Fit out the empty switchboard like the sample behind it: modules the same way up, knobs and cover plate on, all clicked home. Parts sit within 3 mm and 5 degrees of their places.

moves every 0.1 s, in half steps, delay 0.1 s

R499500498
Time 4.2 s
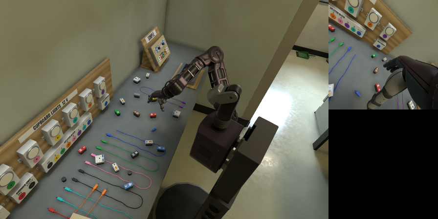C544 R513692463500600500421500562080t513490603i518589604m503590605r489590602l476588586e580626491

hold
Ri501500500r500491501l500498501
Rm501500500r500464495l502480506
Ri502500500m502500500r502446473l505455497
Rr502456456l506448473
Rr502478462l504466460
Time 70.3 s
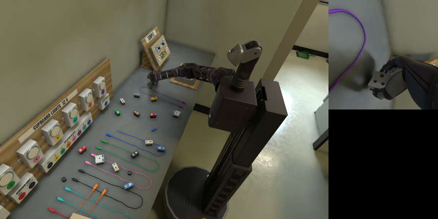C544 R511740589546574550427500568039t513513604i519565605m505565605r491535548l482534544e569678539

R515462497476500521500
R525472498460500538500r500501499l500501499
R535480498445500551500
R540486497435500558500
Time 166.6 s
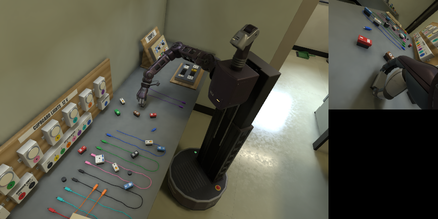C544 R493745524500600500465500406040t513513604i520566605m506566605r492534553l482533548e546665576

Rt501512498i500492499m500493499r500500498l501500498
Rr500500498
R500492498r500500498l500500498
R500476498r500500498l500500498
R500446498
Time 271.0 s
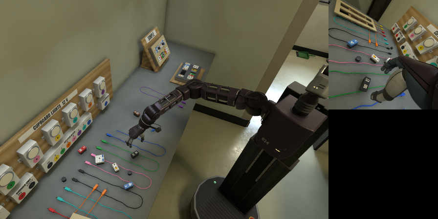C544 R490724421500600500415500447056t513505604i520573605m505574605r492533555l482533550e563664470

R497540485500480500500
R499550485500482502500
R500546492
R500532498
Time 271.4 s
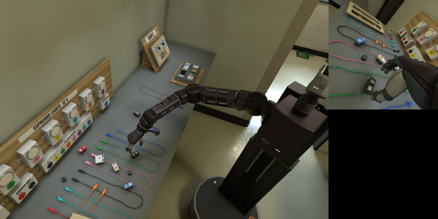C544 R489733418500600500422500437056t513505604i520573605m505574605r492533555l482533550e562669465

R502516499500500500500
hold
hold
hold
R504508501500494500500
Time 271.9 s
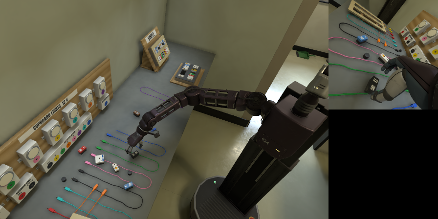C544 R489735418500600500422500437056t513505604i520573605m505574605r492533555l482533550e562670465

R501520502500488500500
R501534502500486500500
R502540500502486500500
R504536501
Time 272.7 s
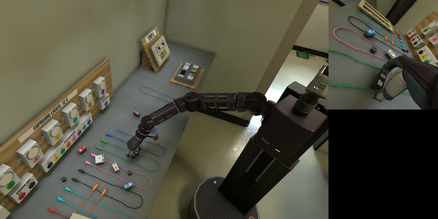C544 R489745419500600500429500430041t513512605i520566605m505566605r492533555l482533550e562677459

R502500499t500505499i500499499m500500499r500500499l500500499
R502502499t501511499i499497500m500498499r500500498l501500498
Rt501512498i499495499m500495499r500500497
Rt501512498i499493499m500494499l501501498
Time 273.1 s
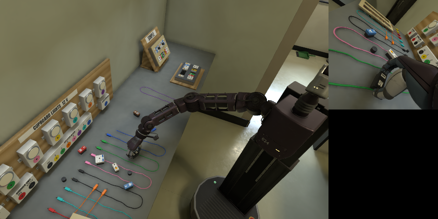C544 R489745419500600500429500430040t512513604i520566605m505566605r492533554l482533549e562677459

Rt501512498m500493499r500500498l501500498
Rr500500498l500500498
R502490499r500500498l500500498
R502474499r500500498l500500498
R502444499
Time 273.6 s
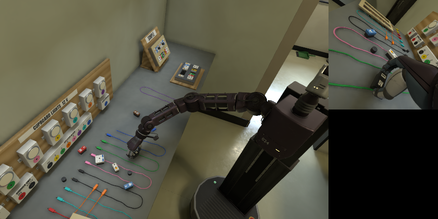C544 R489744419500600500429500430039t513513604i519565605m506565605r492533551l482533546e562676460

R504410499r500500498l500501498
R504400501
R502414500
R502446499r499501499l500501499
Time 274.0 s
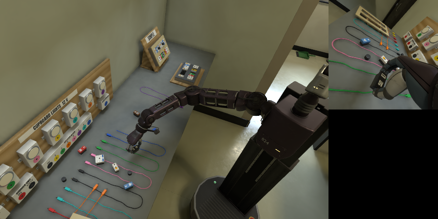C544 R489726419500600500429500430039t513513604i519565605m506565605r492533549l482534544e562667466

hold
R502494499
hold
R502498499r500501499
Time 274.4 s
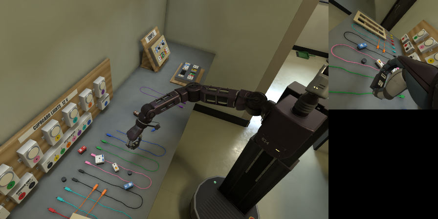C544 R489723419500600500429500430039t513513604i519565605m506565605r491534548l482535543e562666467

hold
B499497495
B497493485
B494489474
B491484464
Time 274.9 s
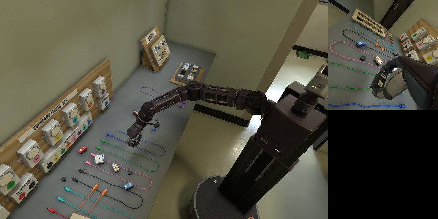C544 R488723428500600501426501432039t513513604i519565605m506565605r492535547l482535543e563666474

B489479455
B487475446
B485473438
B483470432
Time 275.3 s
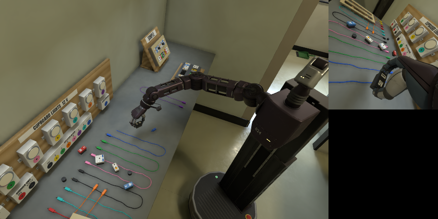C544 R492723474500600500415501447039t513513604i519565605m506565605r492535547l482535543e572666501

B482468427
B480466423
B480465421
B479464419
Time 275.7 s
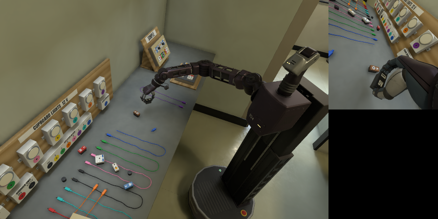C544 R507723523500600500406501465039t513513604i519565605m506565605r492535547l482535543e593666537

B480465420
B480466422
R503496495500500500500 B481467424
B482470430
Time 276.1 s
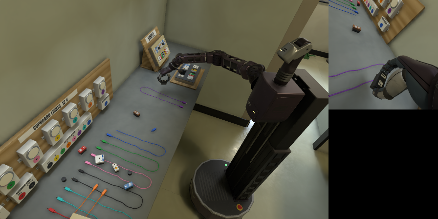C544 R535723574500600500401500488039t513513604i519565605m506565605r492535547l482535543e622666568

B484472435
B486475443
B488478451
B491482460
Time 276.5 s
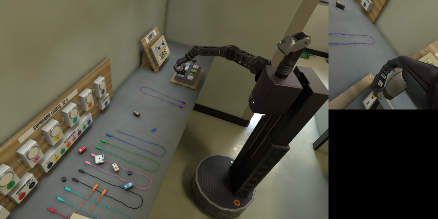C544 R564723608500600500400500505039t513513604i519565605m506565605r492535547l482535543e649666586

B493486470
B496491480
B498496490
hold
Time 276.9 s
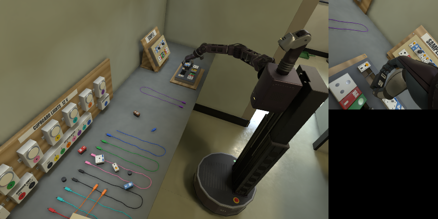C544 R576723619500600500401500512039t513513604i519565605m506565605r492535547l482535543e659666591

hold
hold
hold
hold
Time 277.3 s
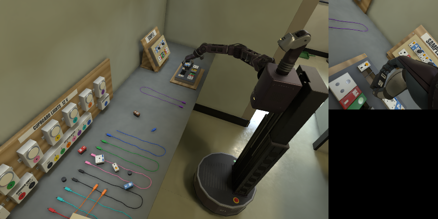C544 R576723618500600500401500512039t513513604i519565605m506565605r492535547l482535543e659666591

hold
hold
R516498500500508500500
R534498504500516500500
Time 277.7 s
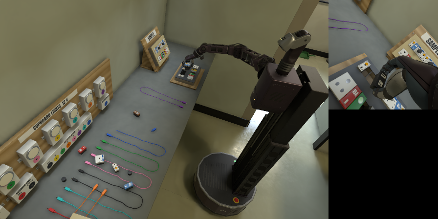C544 R577723619501600500401501514039t513513604i519565605m506565605r492535547l482535543e660666591

R556500507500528500500
R566504508502534500500
R554512505502528500500
R533522502500516500500
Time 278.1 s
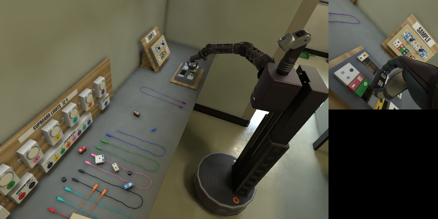C544 R588724621500600501406500533039t513513604i519565605m506565605r492535547l482535543e671661594

R513524499
R502518499
R500510498t500512499i501494500m499494499r500501500
hold
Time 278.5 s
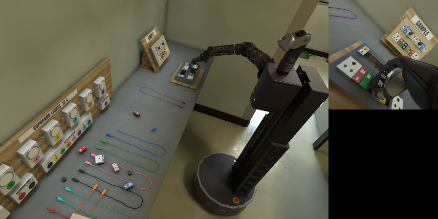C544 R590728621500600500407500536039t512513604i520565605m505565605r492535547l482535543e672662593

hold
hold
R499500496502502500500
R499506496
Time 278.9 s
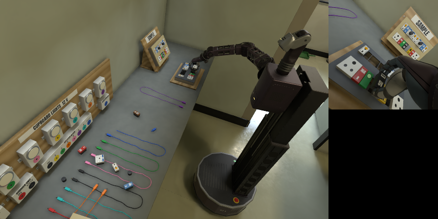C544 R590728621500600500407500536039t512513605i521565606m505565605r492536547l482535543e672662593

R499514498502502500500
R499522498502502500500
R501524496
R501522496
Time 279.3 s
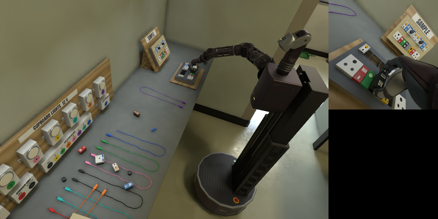C544 R590733621500600501407500537039t512513605i521565606m505565605r492536547l482535543e671664593

R500512498
R500508498
hold
hold
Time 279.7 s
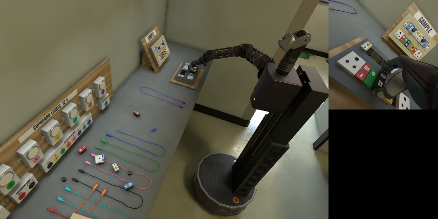C544 R590735621500600502407499537039t512513605i521565606m505565605r492536547l482535543e670665593

Rt502513498i499494499
hold
hold
hold
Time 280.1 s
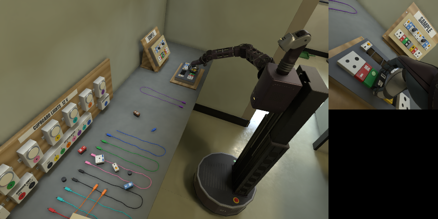C544 R590735621500600502407499537039t513513605i520565605m505565605r492536547l482535543e670665593

R499500498t501510499i499495500m500495499
Rt500503500i500498500m500498500
Rt500499500i500501500m500501500
R501496496t500497500i500503500m500503500
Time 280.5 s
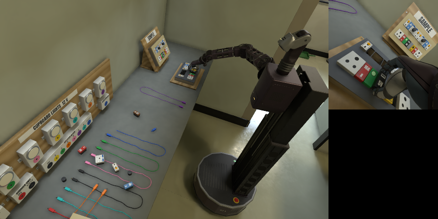C544 R590735621500600502407499537041t512511605i520565606m505566605r492536547l482535543e670665593

R501490496t500495500i500505500m500505500
R500476498t500496500
R500464498t500508500i500493500m500493500r500498508l500498507
Rt500512500i500489500m500488500
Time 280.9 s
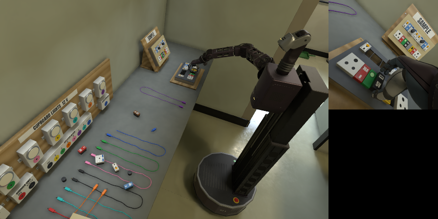C544 R590731621500600502407499537047t512509605i520568606m505569605r492535549l482534544e671663593

Ri500488500m500488500
R501500496t500512500m500492500
R503502497500502502500t500505500i500493500m500494500
Rt500505500
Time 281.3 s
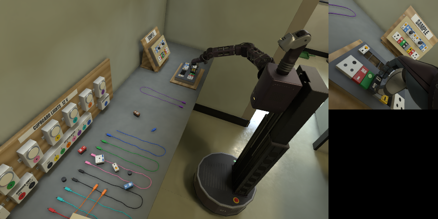C544 R590730621500600501407499538020t513523605i520556606m505556606r492534555l482533550e672663593

R502502499498500501500t500503499i500496499m500497499
Rm500499500
R500502498
R501510496i500501500
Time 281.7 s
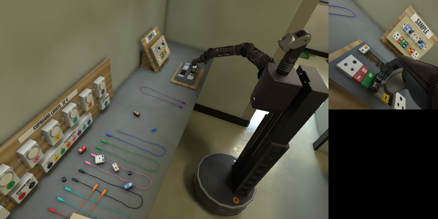C544 R590730621499600500407499538014t513526604i520552605m505553605r492534555l482533550e672663593

R501518496
R500522498
R501526496
R500528498
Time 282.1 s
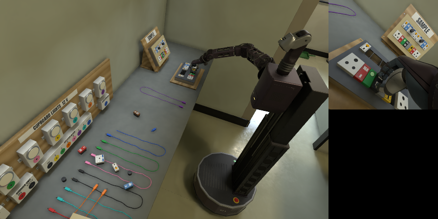C544 R590734621498600501407498538014t512525604i520552605m505552605r492534555l482533550e671664593

R500528498500500498500t500500501
R500532498t500503500i499500500m500499500
R500532498t501507498i499497499m500497499r500500499l501500499
R500534498t501511497i499495499m500495498r500500497l501500498
